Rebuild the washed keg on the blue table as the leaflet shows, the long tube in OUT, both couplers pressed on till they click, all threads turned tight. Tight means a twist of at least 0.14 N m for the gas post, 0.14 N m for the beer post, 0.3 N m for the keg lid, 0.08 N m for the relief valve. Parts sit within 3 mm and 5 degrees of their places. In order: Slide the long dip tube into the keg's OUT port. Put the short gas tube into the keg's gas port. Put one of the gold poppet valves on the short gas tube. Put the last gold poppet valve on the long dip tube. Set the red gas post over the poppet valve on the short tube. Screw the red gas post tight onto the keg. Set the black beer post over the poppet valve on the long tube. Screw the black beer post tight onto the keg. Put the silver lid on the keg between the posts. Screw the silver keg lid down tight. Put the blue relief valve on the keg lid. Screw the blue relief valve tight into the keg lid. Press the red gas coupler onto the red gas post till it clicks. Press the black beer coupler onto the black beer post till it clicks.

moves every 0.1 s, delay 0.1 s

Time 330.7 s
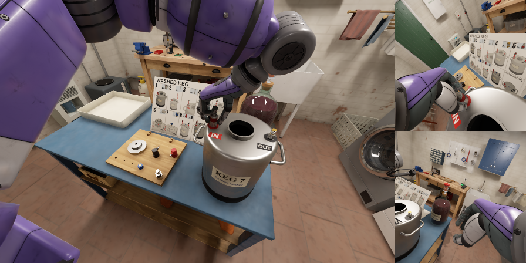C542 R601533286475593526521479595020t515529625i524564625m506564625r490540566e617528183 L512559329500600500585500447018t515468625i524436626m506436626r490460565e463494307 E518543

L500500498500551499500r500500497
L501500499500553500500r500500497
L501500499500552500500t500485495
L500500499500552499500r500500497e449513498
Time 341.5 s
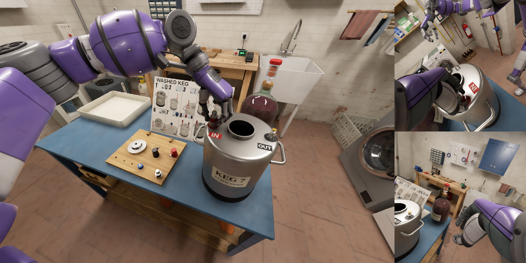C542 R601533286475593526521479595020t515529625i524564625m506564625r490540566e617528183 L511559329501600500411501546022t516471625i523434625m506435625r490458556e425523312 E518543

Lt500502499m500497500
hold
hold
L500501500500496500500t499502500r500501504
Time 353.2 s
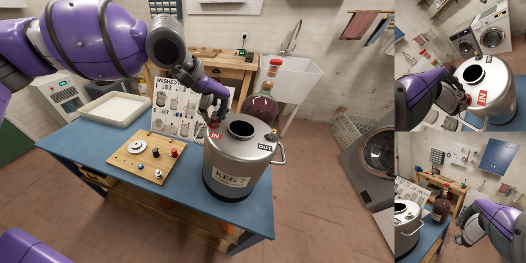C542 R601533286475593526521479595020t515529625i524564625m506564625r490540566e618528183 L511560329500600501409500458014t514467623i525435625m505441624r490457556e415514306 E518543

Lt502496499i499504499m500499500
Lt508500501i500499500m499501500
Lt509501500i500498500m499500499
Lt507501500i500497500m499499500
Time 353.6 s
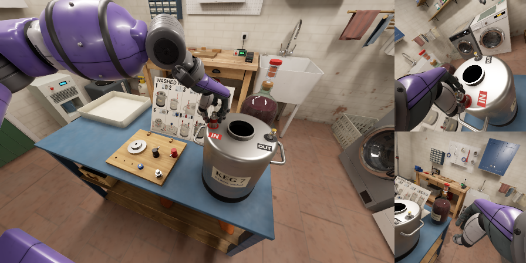C542 R601533286475593526521479595020t515529625i524564625m506564625r490540566e618528183 L511560329500600501409500459018t513470624i524435625m505440624r490457556e415514306 E518543

Lt504501500i500497500m500498500
Lt503501500i500496500m500498500
Lt501508500i500492500m500489500r500501503
Lt500510500i500494500m501486500r500501505
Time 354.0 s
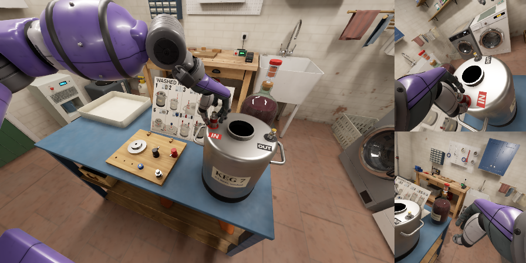C542 R601533286475593526521479595020t515529625i524564625m506564625r490540566e617528184 L511560329500600500409500459023t517472624i524432625m505437624r490457556e415514306 E518543

Lt499507500m501489500r500501505
Lt499502501m501497501r500501506
L500495500r500501505
L500485500r500501504
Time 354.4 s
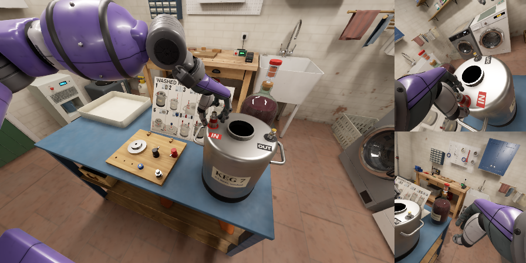C542 R601533286475593526521479595020t515529625i524564625m506564625r490540566e617528184 L511560329500600500409500459040t516480624i524426625m506425625r490459563e415514306 E518543

L497473500i499500500
L492464500
L481467499500501500500
L464482499
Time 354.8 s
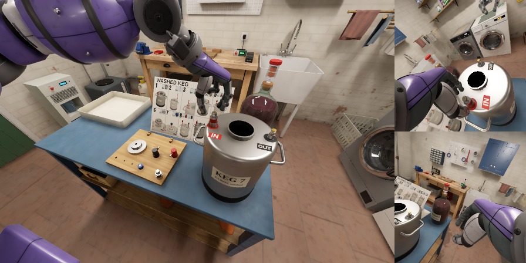C542 R601533286475593526521479595020t515529625i524564625m506564625r490540566e617528184 L509547329500600500409500459039t516480625i523426625m506426625r490460566e414511305 E518543

L453496499e463510477
L450504498e463514474
L452512496e464518472
L457522494
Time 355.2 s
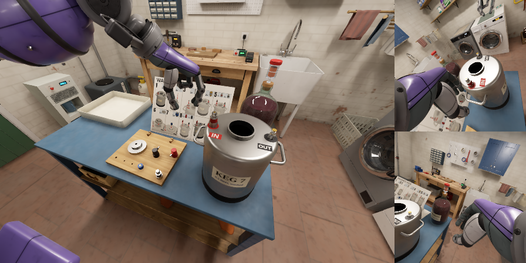C542 R601533286475593526521479595020t515529625i524564625m506564625r490540566e618528183 L489546328501600501409501459038t516479625i523426625m506426625r490460566e400514295 E518543

L463531493
L469538492
L473542491
L477544491
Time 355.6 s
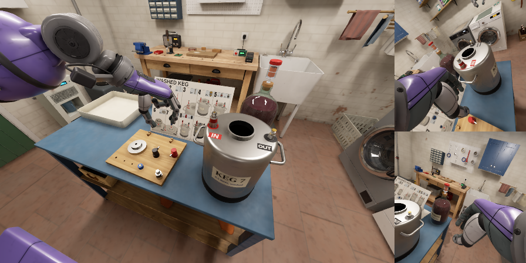C542 R601533286475593526521479595020t515529625i524564625m506564625r490540566e617528183 L472563324500600500409501459038t516479625i523426625m506426625r490460566e385526279 E518543

L481545492
L483546492
L485547492
L487548493
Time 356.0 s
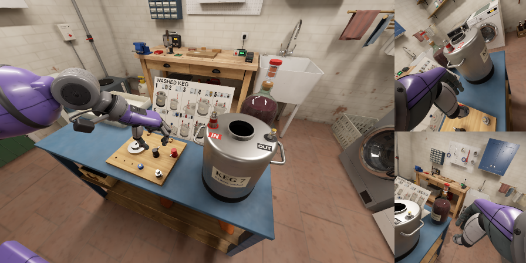C542 R601533286475593526521479595020t515529625i524564625m506564625r490540566e617528184 L464583320500600500409500459038t516479625i523426625m506426625r490460566e380532270 E518543

L490548495500501500500
L493546497
L496541499
L499532500
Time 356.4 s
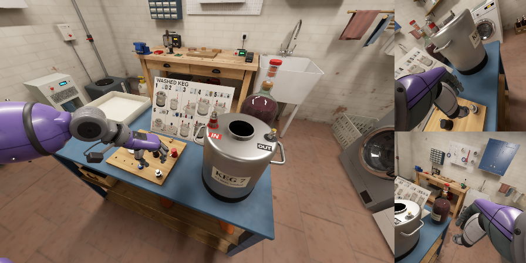C542 R601533286475593526521479595020t515529625i524564625m506564625r490540566e617528184 L461601319500600500408500460038t516479625i523426625m506426625r490460566e380534269 E518543

L500521500
hold
hold
L500499500
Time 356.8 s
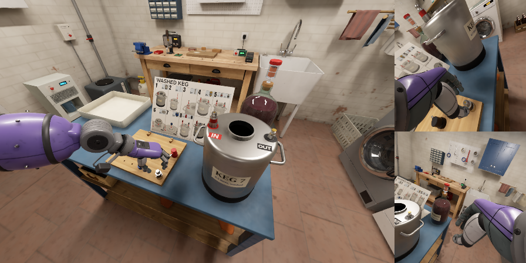C542 R601533286475593526521479595020t515529625i524564625m506564625r490540566e617528184 L461608319500600500408500460038t516479625i523426625m506426625r490460566e381535271 E518543

L500500500
L500504501
L500512501
L500519501
L500522501
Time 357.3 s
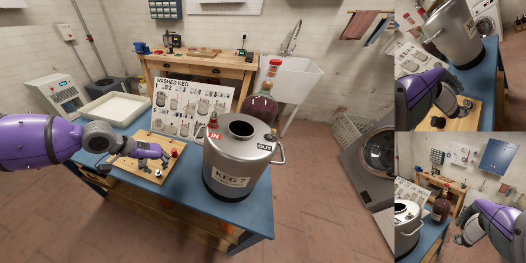C542 R601533286475593526521479595020t515529625i524564625m506564625r490540566e617528184 L461611319500600500408500460038t516479625i523426625m506426625r490460566e381535272 E518543

L500522500
L500519500
L500514500
L500507500
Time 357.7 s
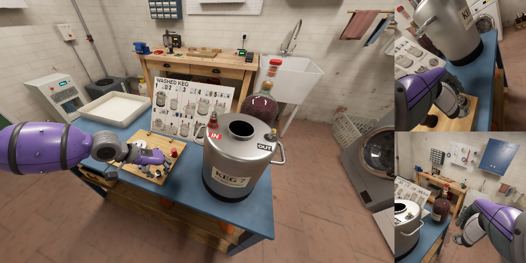C542 R601533286475593526521479595020t515529625i524564625m506564625r490540566e617528184 L461620319500600500408500460038t516479625i523426625m506426625r490460566e383537276 E518543

hold
hold
Lt499494500i500504500m500505500
hold
Lt500494500i500504500m500505500
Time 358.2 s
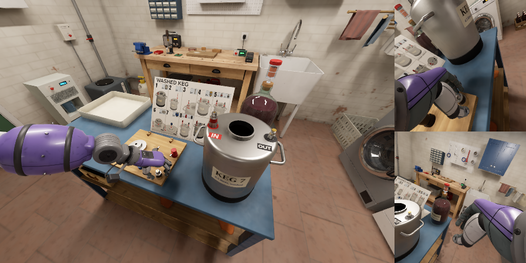C542 R601533286475593526521479595020t515529625i524564625m506564625r490540566e617528184 L461622319500600500408500460036t515478625i523427625m506427625r490460566e383537276 E518543

Lt500495500i500504500m500505500
Lt500495500i500504500m500505500
Lt500495500i500504500m500505500
Lt500495500i500505500m500505500
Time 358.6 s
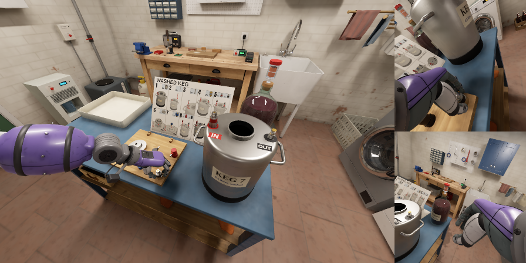C542 R601533286475593526521479595020t515529625i524564625m506564625r490540566e617528184 L461622319500600500408500460023t515471625i523433625m506434625r490460566e383537276 E518543

Lt500500499i500505500m500500499
Lt500497499i501500500m500502499
Lt501490497i500502499m500504498
Lt501484496i499504498m500507498r500500497
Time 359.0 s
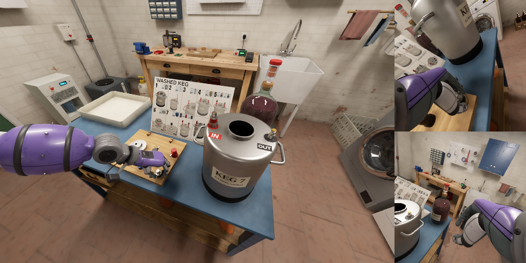C542 R601533286475593526521479595020t515529625i524564625m506564625r490540566e617528184 L461622319500600500408500460020t515471625i524436626m506436625r490460566e383537276 E518543

Lt501487497m500506498
L500499500t501487497i499506499m500507498r500500497
L500495500i499506498r500500497
L500491500t500487496m500508497
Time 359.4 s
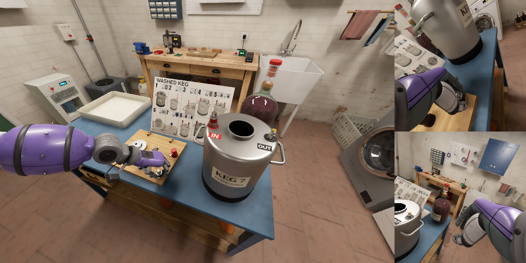C542 R601533286475593526521479595020t515529625i524564625m506564625r490540566e617528184 L461622319500600500408500460018t516468625i524435625m506436626r490460563e383537276 E518543

L500488500i499507498r500500497
L500486500r500499497
L500485500t500486495
L500489500r500499498
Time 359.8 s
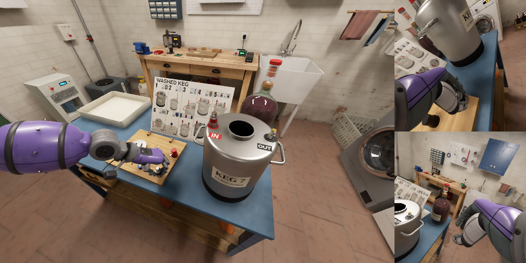C542 R601533286475593526521479595020t515529625i524564625m506564625r490540566e617528184 L461617319500600500408500460017t516468625i524436625m506437626r490459559e382536274 E518543

L500494500r500499498
Lt500485496m500508497
L500500500i499507498r500499499
Lr500499499
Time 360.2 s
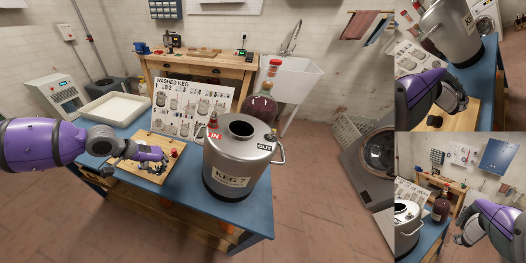C542 R601533286475593526521479595020t515529625i524564625m506564625r490540566e617528184 L461614319500600500408500460017t516468624i524436625m506437626r490458556e382536273 E518543

L500495500t500484495i499508498m500509497
L500484500
L500471500500498500500t500483494m500509496
L502460501500495500500
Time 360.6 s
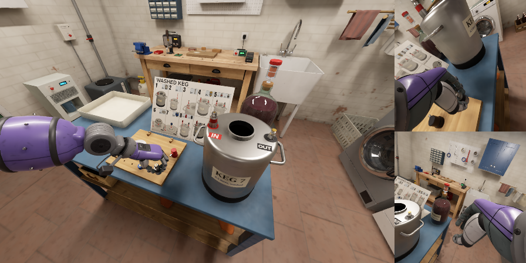C542 R601533286475593526521479595020t515529625i524564625m506564625r490540566e617528183 L461611319500600500408500460017t516468625i524436625m506437626r490457556e381535272 E518543

L504455502500489500500
L508451503500481500500
L511451505499476500500
L515452507499475500500
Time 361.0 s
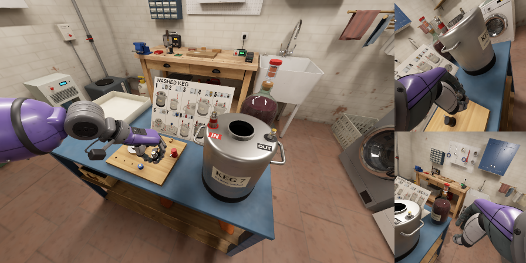C542 R601533286475593526521479595020t515529625i524564625m506564625r490540566e618528184 L463592320500600501416501445017t516468624i524436625m507437625r490457556e379533268 E518543

L517453509500475500500
Re499500500 L518455509500475500500e518486533
L522454508500475500500e525480539
L526456507500475500500e534475544
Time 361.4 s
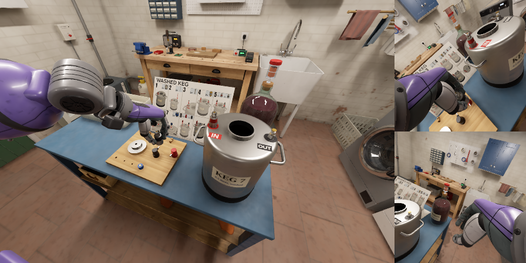C542 R601533286475593526521478595020t515529625i524564625m506564625r490540566e618528184 L471569324500600500446500416017t516468624i524436625m507437625r490457556e387527283 E518543

L531462504500474500500e543471546
L536466502500474500500e551468545
L541472500500475500500e560465540
L545478497500475500500
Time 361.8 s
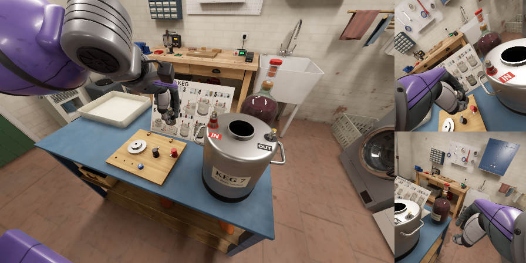C542 R601533286475593526521479595020t515529625i524564625m506564625r490540566e618528184 L485552325500600500482500402017t516468624i524436625m507437625r490457556e409513302 E518543

L547485494499476500500e571467525
L549491493500476500500e573464514
L551495492500475500500e575463504
L551498490500475500500e574467495
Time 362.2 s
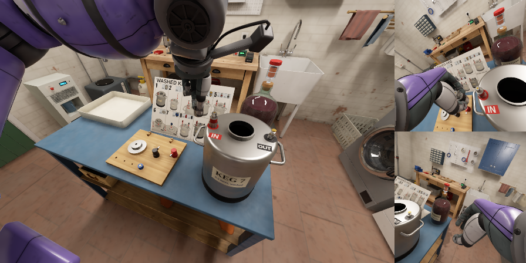C542 R601533286475593526521479595020t515529625i524564625m506564625r490540566e618528184 L503546323499600500514500401017t516468624i524436625m507437625r490457556e432502309 E518543

L550499490500475500500e573473488
L549499491501475500500e570487487
L550500491501476500500e568497485
L551501490500476500500t501483494i498509497e568503480
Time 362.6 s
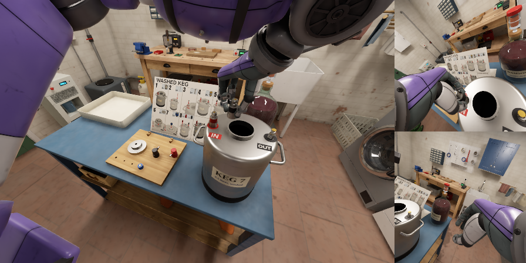C542 R601533286475593526521479595020t515529625i524564625m506564625r490540566e618528184 L524545320499600500551500414017t516468624i524436625m507437625r490457556e463491305 E518543

L549501490500476500500e564512479
L545503491500477500500e559516476
L534507494500483499500e545510476
L519512497501491499500e524509487
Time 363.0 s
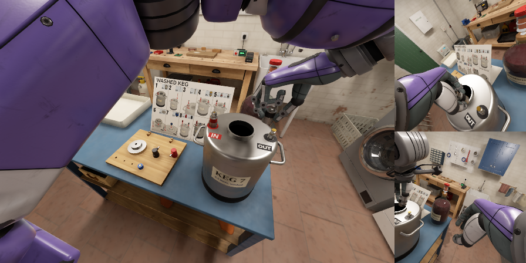C542 R601533286475593526521479595020t515529625i524564625m506564625r490540566e617528184 L545546315498600499578501437017t516468624i524436625m507437625r490457556e492495296 E518543

L507512499e509510499
L502507501
hold
hold
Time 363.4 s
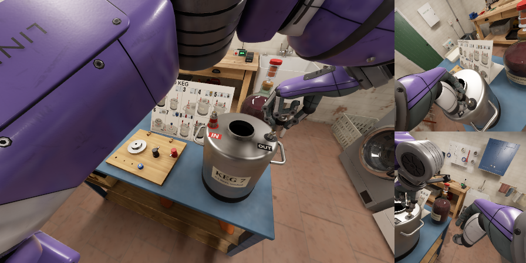C542 R601533286475593526521479595020t515529625i524564625m506564625r490540566e618528184 L551550315499600500583501444017t516468624i524436625m507437625r490457556e499498293 E518543

hold
L499501501501500501500
L499503501501500502500
L500503501
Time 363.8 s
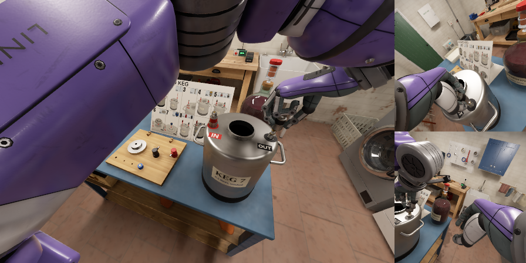C542 R601533286475593526521479595020t515529625i524564625m506564625r490540566e618528184 L550551315498600501583502444017t516468624i524436625m507437625r490457556e499498293 E518543

L500503500
L500505500
L500506500
L500506500
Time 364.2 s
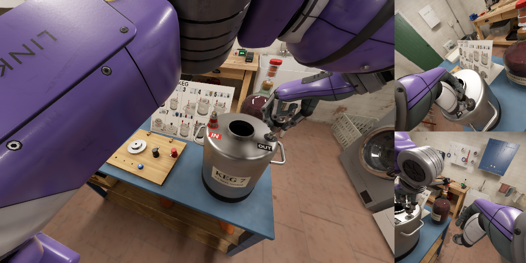C542 R601533286475593526521479595020t515529625i524564625m506564625r490540566e618528184 L550552315497600501582503443017t516468624i524436625m507437625r490457556e499499293 E518543

L500506500
L500506500
L500506500
L500506500e500505503
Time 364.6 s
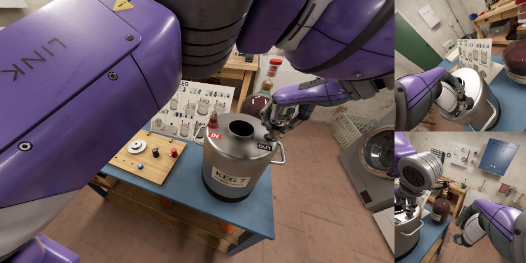C542 R601533286475593526521479595020t515529625i524564625m506564625r490540566e618528184 L551555315497600501582503443017t516468624i524436625m507437625r490457556e499501294 E518543

L500505500e500507504
L500503500
hold
L500500500
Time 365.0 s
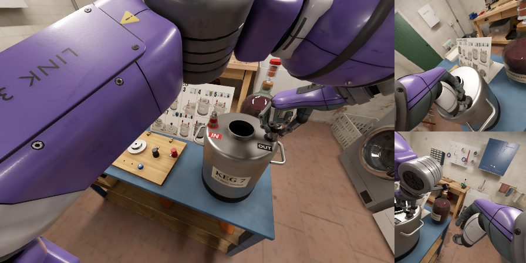C542 R601533286475593526521479595020t515529625i524564625m506564625r490540566e618528184 L551557315497600501582503443017t516468624i524436625m507437625r490457556e499503295 E518543

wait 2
L500502500
L500504500
L500504500
L500504500500504500500
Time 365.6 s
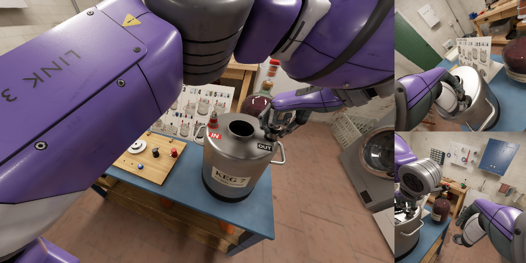C542 R601533286475593526521479595020t515529625i524564625m506564625r490540566e618528184 L551558315497600501582503443017t516468624i524436625m507437625r490457556e499503295 E518543

L500502500499522500500e486501512
L500501500499541500500
L500501501499550500500e464500524
L500501501499552500500e460497522
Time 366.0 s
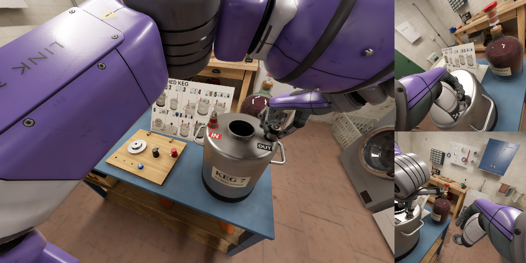C542 R601533286475593526521478595020t515529625i524564625m506564625r490540566e618528184 L550559315497600501553502416017t516468624i524436625m506437625r490457556e493503299 E518543

L500501501498552500500
L501501501498552501500
L501501501498552500500
L501501501498553500500
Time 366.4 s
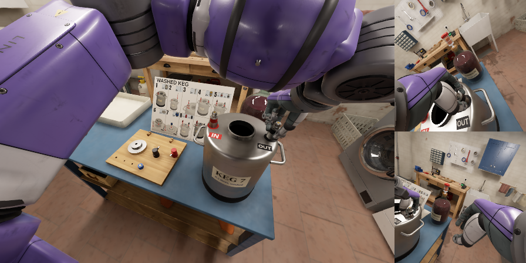C542 R601533286475593526521479595020t515529625i524564625m506564625r490540566e618528184 L550559315496600501479500402017t516469624i524437625m506437625r490457556e476503308 E518543

L501500501499552500500e458517514
L502500501499552500500i499507498m499507498
L502501501498551500500
Re500500501 L502500501498551500500e482523507
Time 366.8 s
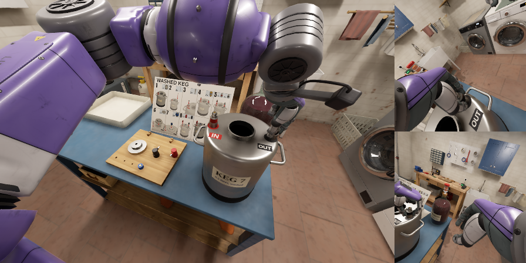C542 R601533286475593526521478595020t515529625i524564625m506564625r490540566e618528184 L550559316496600501412497453017t516469624i524438625m506438625r490457556e456513315 E518543

L502500501498550500500
L503500501498550500500
L503500501497549500500
L503501501497549500500t498484495i499506498m501504498
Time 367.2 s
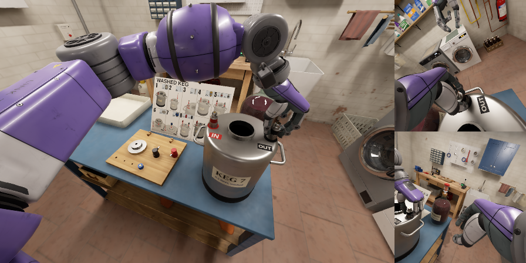C542 R601533286475593526521479595020t515529625i524564625m506564625r490540566e618528184 L551559316496600502401496516016t518469625i524438625m505439625r490457556e455520317 E518543

L503501500498538500500t499493498i500502499m500502499
L503500499499521500500t499500500i500499500m500499500e519503498
L502500499499509500500t499501500m499498500
Lt498501499i500498500m500497500
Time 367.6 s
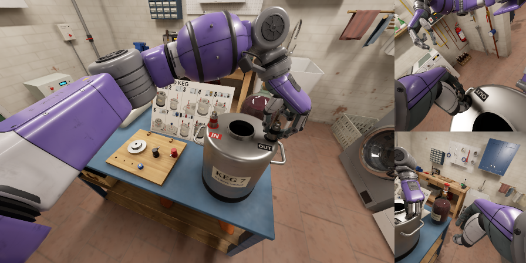C542 R601533286475593526521479595020t515529625i524564625m506564625r490540566e618528184 L551559316498600501420497559020t519472625i524437625m506439624r490457556e465526316 E518543

Lt499501499i500497500m500497500
Lt499502499i500496500m500496500
Lt499502500i500499500
L499500499500500499500
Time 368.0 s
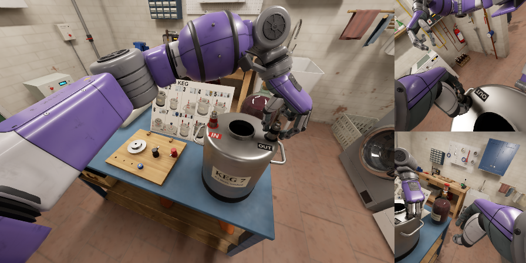C542 R601533286475593526521479595020t515529625i524564625m506564625r490540566e618528184 L551559316498600501420498560026t518475624i524433625m505434624r490457556e465526316 E518543

L497499499500498498500
L496500499500482498500m500499500r500501502
L498500499500461499500t499500500i500499501m500498501r500501505e467488502
L499499499499452499500t498499500i500498501m501498501r500501505
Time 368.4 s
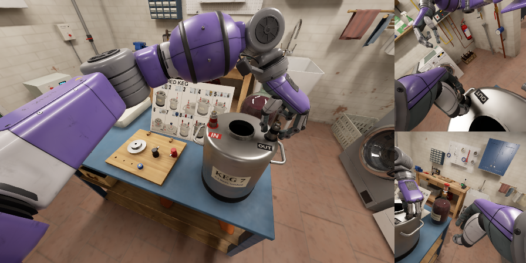C542 R601533286475593526521479595020t515529625i524564625m506564625r490540566e617528184 L550559315499600501410499543027t517476624i524434625m505433625r490458557e461526317 E518543

L500499498499451499500r500501505
L501501498499451500500r500501505
L501500499500452500500r500501505e502470494
L501500499500452500500
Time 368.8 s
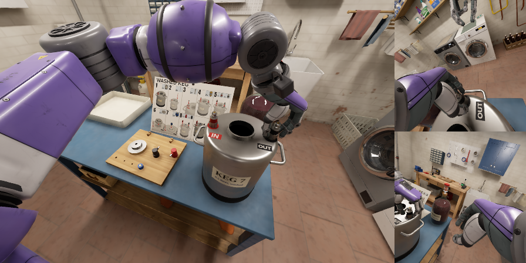C542 R601533286475593526521479595020t515529625i524564625m506564625r490540566e618528184 L550559315499600500407500463028t515475624i524432625m506432625r490459564e453513315 E518543

L501499499499450499500
L502500499500447499500e537478489
L501500500500447500500
L501500500500447500500
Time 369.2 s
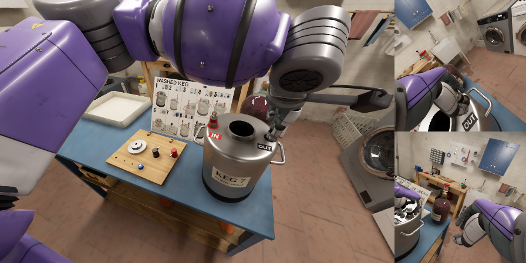C542 R601533286475593526521479595020t515529625i524564625m506564625r490540566e618528184 L551559315500600500450500413028t515475624i524432625m506432625r490459566e462506313 E518543

L501500500499447501500e548493483
L501500500499447501500
L501500500500446501500e545502480
L501501500500447501500t500495500i500505500m500505500
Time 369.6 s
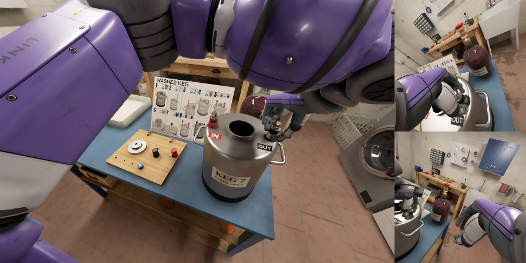C542 R601533286475593526521479595020t515529625i524564625m506564625r490540566e618528184 L551559315501600500527500404028t515475624i524432625m506432625r490459566e481503306 E518543

L501501500499447501500e538510480
L500501499499458500500t500495500i500506500m500506500e529504482
L500500499500478500500t500495500i499500500m500500499
L500500498500494500500i499499500
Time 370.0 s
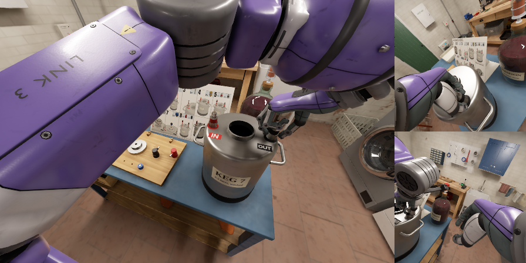C542 R601533286475593526521479595020t515529625i524564625m506564625r490540566e617528184 L551559315500600501582500443020t515469625i524436626m506434626r490459566e498505297 E518543

Lt500499500i499503500m500503499
L500500499500510500500t500495498i499508498m500507498r500500499
L500501499500531500500t500489496i499511497m500509497r500500497
L500500499499546500500t501484495i499513496m499510497e469495519
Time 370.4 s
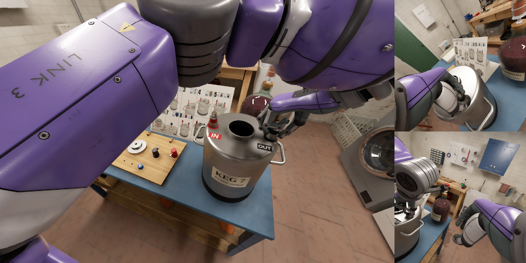C542 R601533286475593526521479595020t515529625i524564625m506564625r490540566e617528184 L551559315500600501576500435018t516468624i524436626m506435625r490459565e497505297 E518543

L501499498499552500500t501484495i499511497r500500497
L501500499500552500500r500500497
L500500498500552499500
L500499498500552499500r500500497e454501517
